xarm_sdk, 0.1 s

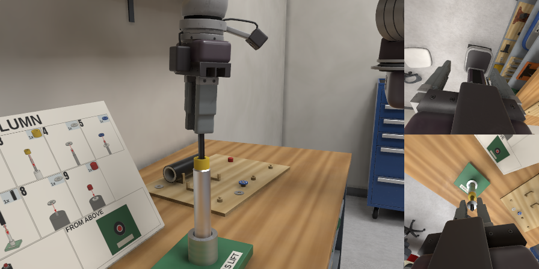R 411 -485 254, 5 -4 -100, -62 -78 0, 25. L 382 157 231, 0 0 -100, 0 -100 0, 94. Base. Camera 879 -250 356, -88 -43 -22, -44 90 -2
right.set_servo_cartesian([410.5, -484.8, 254.4, -179.9, -3.5, -38.6])
right.set_gripper_position(230)
left.set_servo_cartesian([382.3, 157.0, 231.3, -179.9, 0.1, 0.0])
left.set_gripper_position(850)
base.move(0.0, 0.0, 0.0)

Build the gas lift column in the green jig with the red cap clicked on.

right.set_servo_cartesian([410.5, -485.4, 254.2, -179.9, -3.5, -38.7])
right.set_gripper_position(343)
left.set_servo_cartesian([382.5, 156.9, 231.2, -180.0, 0.1, 0.0])
